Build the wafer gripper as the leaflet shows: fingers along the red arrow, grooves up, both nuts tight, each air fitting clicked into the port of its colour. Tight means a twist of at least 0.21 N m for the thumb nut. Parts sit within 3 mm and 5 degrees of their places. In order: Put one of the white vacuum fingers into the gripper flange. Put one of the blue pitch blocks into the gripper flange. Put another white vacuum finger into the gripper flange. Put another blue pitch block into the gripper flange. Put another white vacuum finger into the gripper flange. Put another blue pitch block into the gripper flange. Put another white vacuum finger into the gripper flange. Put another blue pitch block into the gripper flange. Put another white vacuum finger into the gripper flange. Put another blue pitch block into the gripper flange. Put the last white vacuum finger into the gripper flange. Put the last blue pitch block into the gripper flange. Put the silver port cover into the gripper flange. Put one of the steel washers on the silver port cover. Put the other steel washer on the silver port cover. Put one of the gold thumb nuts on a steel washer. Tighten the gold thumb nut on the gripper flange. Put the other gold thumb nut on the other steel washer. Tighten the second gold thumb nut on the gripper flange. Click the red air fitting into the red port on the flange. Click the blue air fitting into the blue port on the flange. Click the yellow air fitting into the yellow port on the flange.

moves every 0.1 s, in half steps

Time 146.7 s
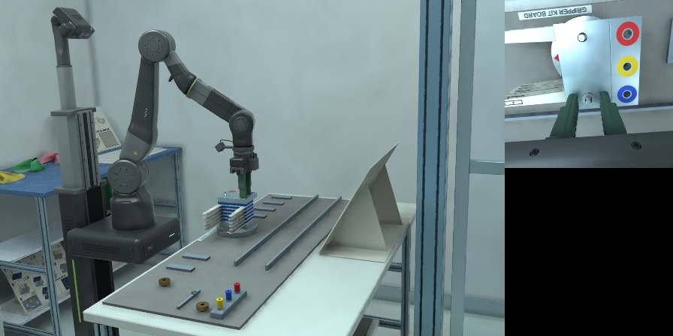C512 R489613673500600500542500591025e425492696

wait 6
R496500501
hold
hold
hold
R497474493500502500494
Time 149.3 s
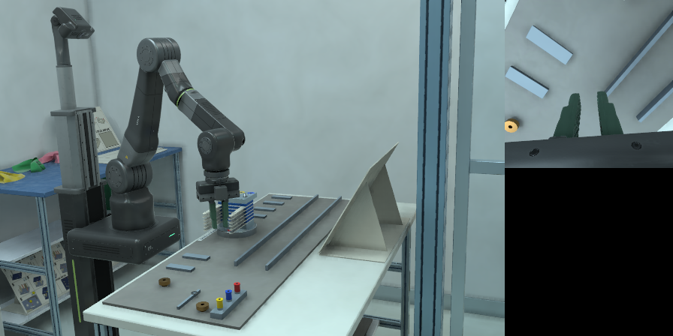C512 R471618608500600501597500525020e430500666

R472524407497536500500
R472524407499538498500
R472522407500538500500
R472522407498536501500
R472520407498536501500
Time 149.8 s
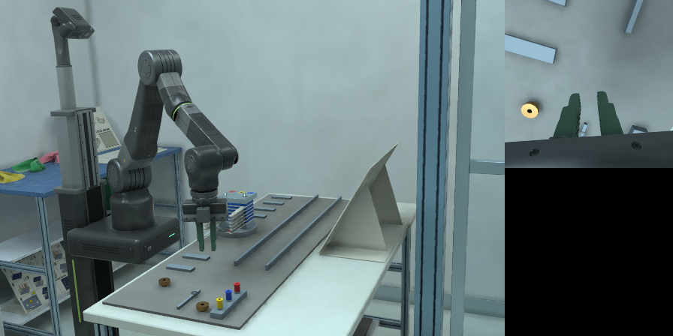C512 R464625583500600501600500491020e433509648

R472518410497536500500
R474516416497534500500
R477516426500530500500
R481512438500526500500
R484510451497520500500
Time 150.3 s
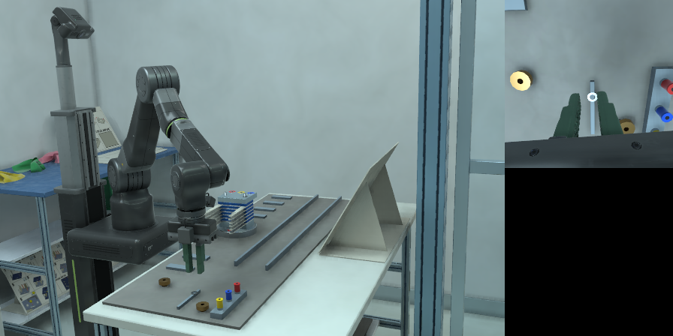C512 R458630561500600501593501462020e433519634

R492504473497512500500
R497500493
hold
hold
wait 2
R501496504
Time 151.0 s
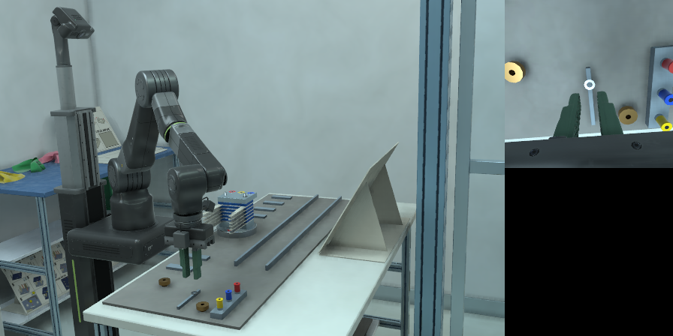C512 R457630557500600500590500457020e432521631

hold
hold
hold
R501526504
R502552506
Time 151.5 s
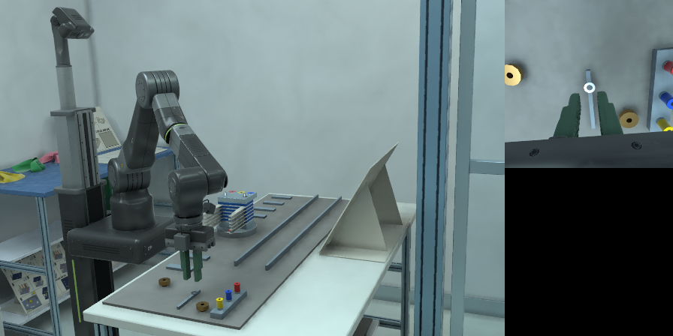C512 R458634558500600500591500457020e433522631

R501552504
R500534503500500500497
R498518504
R498508504500500500496
R498502501
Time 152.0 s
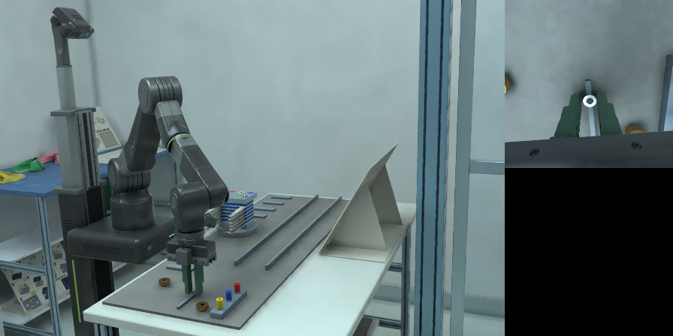C512 R458641558500600500591500457016e435526628

hold
R500498503500500500497
R500498503
hold
R498498501499500498496
R500498503499500498509
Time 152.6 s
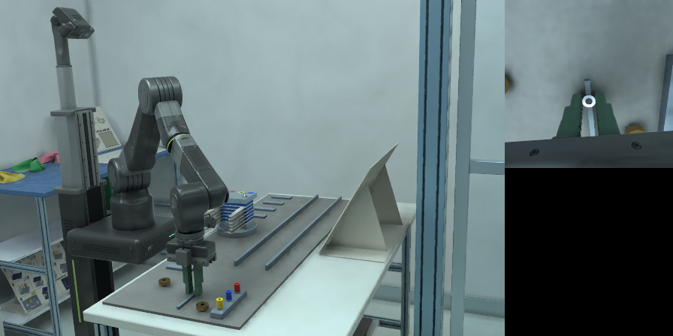C512 R458641558500600500591500457015e435526628

hold
R500498503
R498494504
R501478514
R502458529
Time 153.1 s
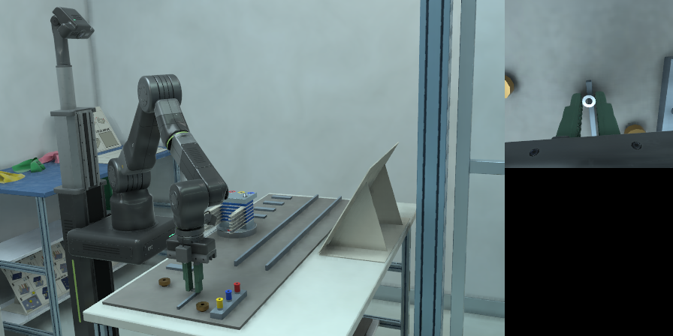C512 R458639559500600500590500457016e435525629

R507450553
R509452575
R510456589
R512460598
R511464601
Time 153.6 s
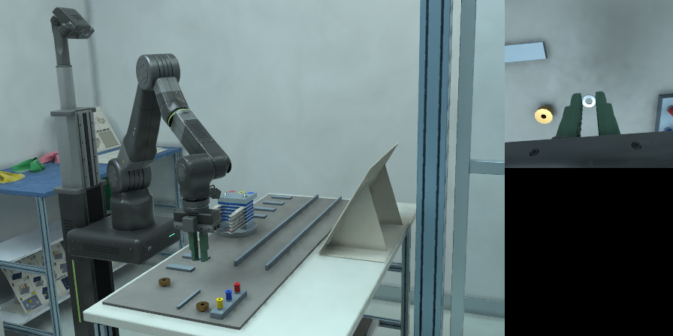C512 R461627581500600499591499457016e432511645

R513464602
R513466602
R513468602
R513470602
R513468602
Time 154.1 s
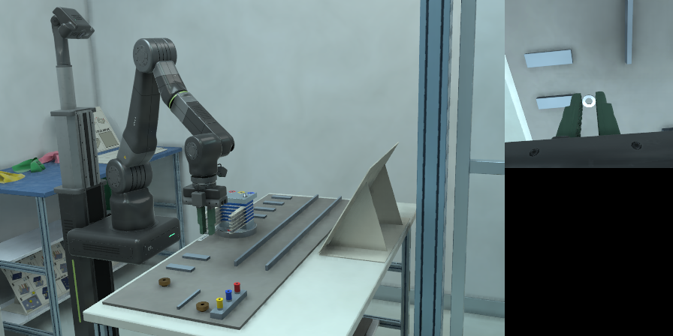C512 R464619608500600499591500457016e427499664

R513468602
R513468602
R513468602
R513470602
R514472604
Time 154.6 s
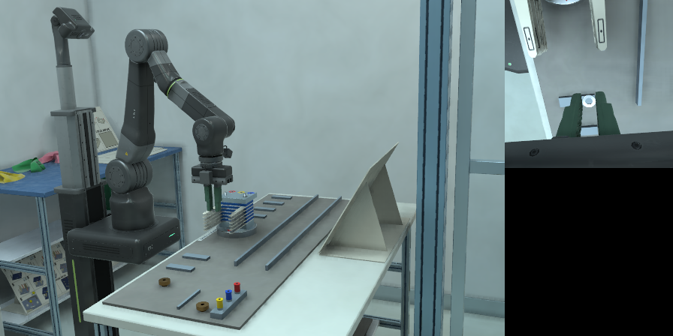C512 R467611635500600499590499457016e419492683

R514474604
R514478604
R514484604
R513490602
R513494600
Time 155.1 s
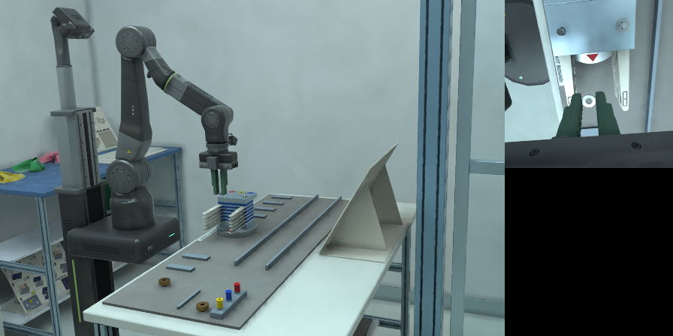C512 R471606662500600499590499457016e408488695

R513500590
R511506578
R511510565
R508512552
R504508530
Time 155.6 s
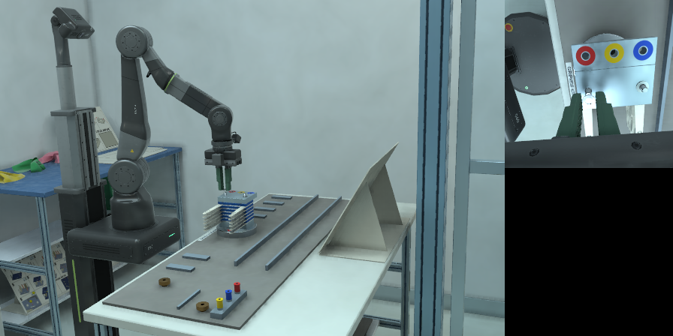C512 R473609680500600499591500457016e407488699

hold
R500500500
hold
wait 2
R500500497
hold
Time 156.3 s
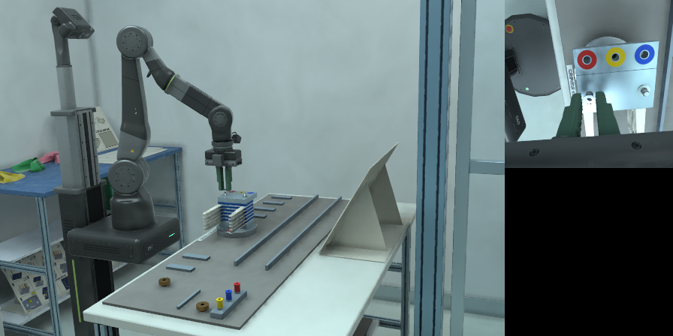C512 R473609680500600500591500458016e407488699

R500500497
hold
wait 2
R498504501
R498508501
R500512500
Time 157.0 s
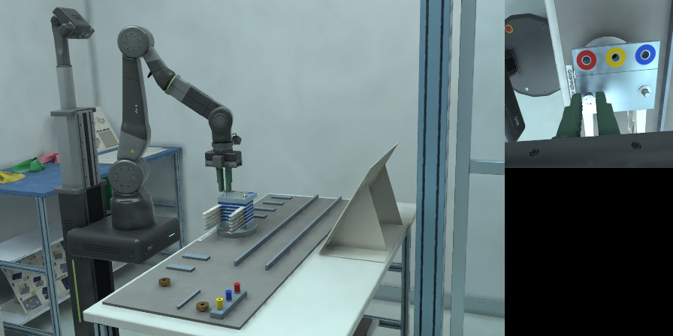C512 R473610680500600500591500457016e408488699

R499512498
R499508498
hold
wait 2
R498502501
R498504501500500500510
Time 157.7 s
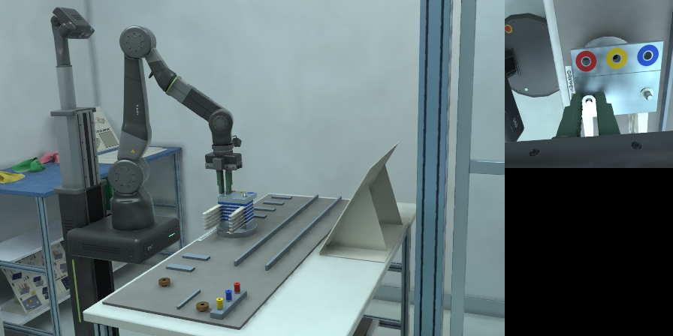C512 R473612680500600500590500457016e409489699

R500506500
hold
R499502498
hold
hold
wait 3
